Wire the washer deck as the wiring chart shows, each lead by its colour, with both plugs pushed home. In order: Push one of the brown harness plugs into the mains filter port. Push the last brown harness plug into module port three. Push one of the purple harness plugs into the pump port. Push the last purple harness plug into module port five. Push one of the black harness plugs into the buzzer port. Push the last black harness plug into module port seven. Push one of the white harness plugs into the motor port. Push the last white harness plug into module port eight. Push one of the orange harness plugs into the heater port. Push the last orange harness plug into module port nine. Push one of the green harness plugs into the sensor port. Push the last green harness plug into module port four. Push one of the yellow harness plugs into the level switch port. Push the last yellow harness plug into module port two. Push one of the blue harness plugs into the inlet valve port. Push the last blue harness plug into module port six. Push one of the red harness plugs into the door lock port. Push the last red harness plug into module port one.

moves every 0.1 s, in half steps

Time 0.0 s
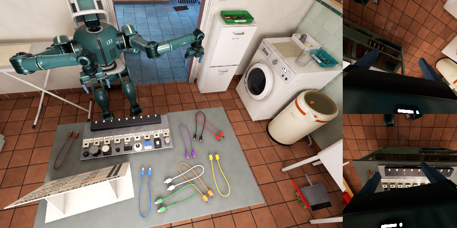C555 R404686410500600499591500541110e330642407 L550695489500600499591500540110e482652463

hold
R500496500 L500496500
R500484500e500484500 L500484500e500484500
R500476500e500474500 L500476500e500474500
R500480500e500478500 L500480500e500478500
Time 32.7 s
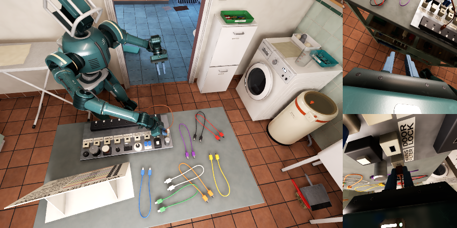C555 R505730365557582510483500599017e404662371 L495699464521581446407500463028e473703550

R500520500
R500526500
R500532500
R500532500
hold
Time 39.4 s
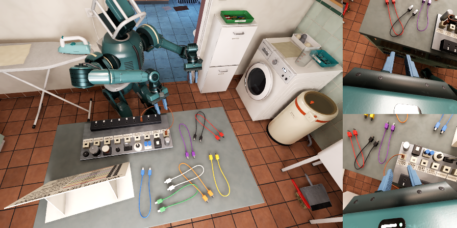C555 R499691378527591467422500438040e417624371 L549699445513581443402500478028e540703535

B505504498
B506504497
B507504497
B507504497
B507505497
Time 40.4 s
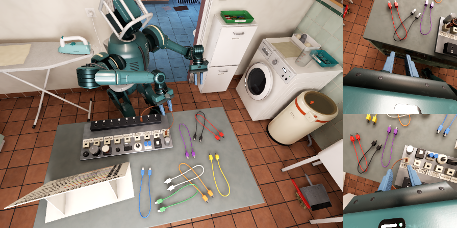C555 R506691376526591466420500439040e423624371 L558699442512581443402500480028e551703532

L500500500 B509506496
B509506496
R501500502 B509506496
B509505496
B508505497
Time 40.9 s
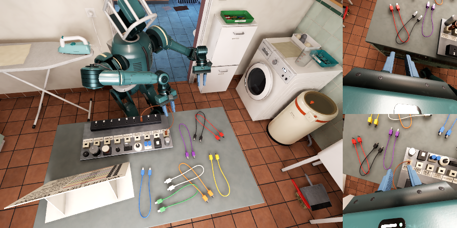C555 R511691375525591466419500441040e427624370 L563699439511581443402500482028e557703529

B508505497
B507505497
B507505497
B506505497
B506504497
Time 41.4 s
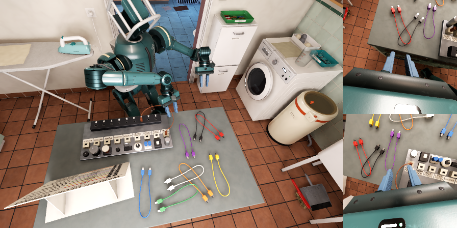C555 R514691374525591466419500442040e431624370 L567699438510581443401500483028e562703528

B505503497
B505502498
B504502499
B503502499
hold
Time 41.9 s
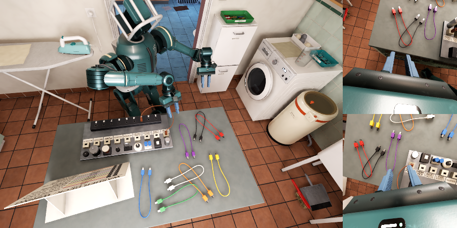C555 R516691373525591466418500442040e433624370 L569699437510581443401500483028e565703526

hold
hold
B501501500
B502501499
B503502499
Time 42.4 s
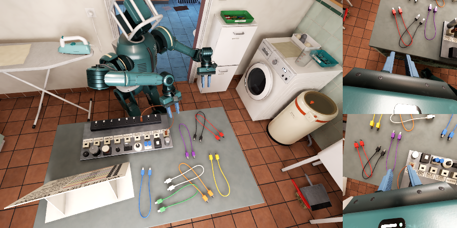C555 R516691373525591465418500442040e433624370 L570699436510581442401500484028e566703526

B503502499
B503502498
B503502498
B504503498
B505503498
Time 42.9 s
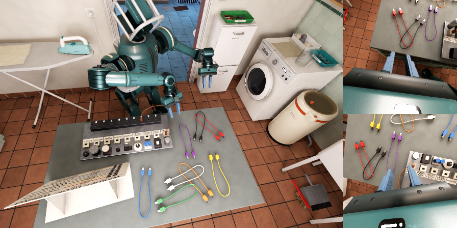C555 R517691372524591465418500443040e434624370 L571699436509581442401500484028e568703525

B505503498
B504503499
B503502499
B503502498
B503502498
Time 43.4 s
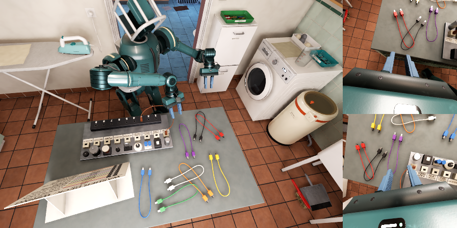C555 R519691371524591465418500443040e436624369 L574699434509581442401500485028e571703524

hold
B501501500
hold
hold
R503502498
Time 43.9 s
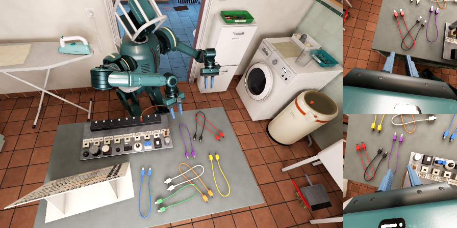C555 R520691371524591465418500443040e437624369 L574699434509581442401500485028e572703524

R516506488492504496500
R534514475482510493500
R556530459472518493500e573510511
R571544445467526492500e600528511
R571562445470532492500e609552510
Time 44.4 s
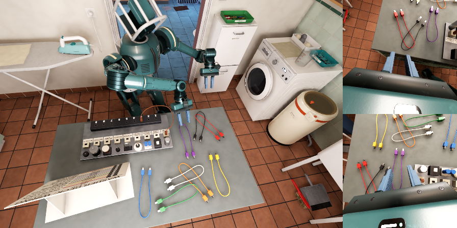C555 R533699361522580444409495458040e451626371 L574699434509581442401500485028e572703524

R563576451475534493500e605572508
R552590457478530494500e592584507
R542598459479526491500e576594506
R533600464479520488500e560602503
R525596467478516487500e550600508
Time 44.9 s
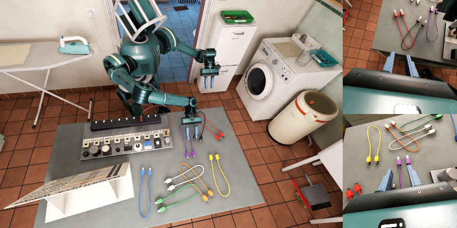C555 R544721351511567427402495481040e474649373 L574699434509581442401500485028e572703524

R517578475479512488500e535578511
R511552485484508492500e521558509
R506524491e506534501
Re499510498
R499502498499500498500
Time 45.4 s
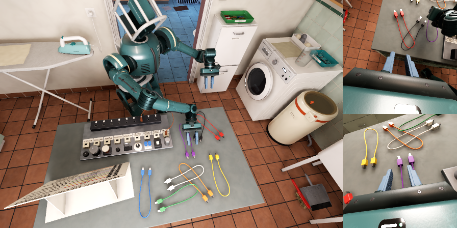C555 R547733347510558419401500488040e480663375 L574699434509581442401500485028e572703524

hold
hold
R502510476500500500492
R506522454500498500490
R507528448
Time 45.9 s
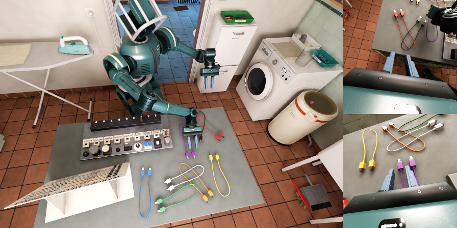C555 R548736340511557419401500487030e479665374 L574699434509581442401500485028e572703524

R506526458
R506522471
R504520482
R502518489e495526496
R501518494e495528496
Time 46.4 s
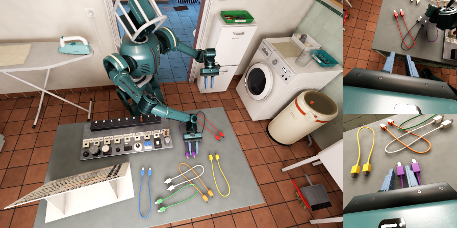C555 R549741334511557419401500487030e479671374 L574699434509581442401500485028e572703524

R499512496
hold
hold
hold
R499508496
R499502496503500500470
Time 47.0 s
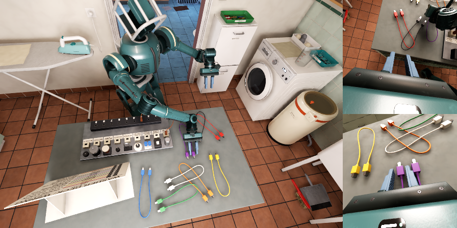C555 R549741334511557418401500487030e479672374 L574699435509581442401500485028e572703524

hold
hold
hold
hold
hold
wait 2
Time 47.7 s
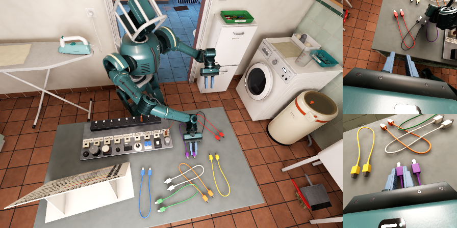C555 R549741334511558419401500487017e478672374 L574699434509581442401500485028e572702524

R499488498
R502472499 L500500497500502500500
R509442506504492502500 L495496486497508500500
R516416515509484506500 L491490474493516500514
R523392525517472510500 L485486456487528502500
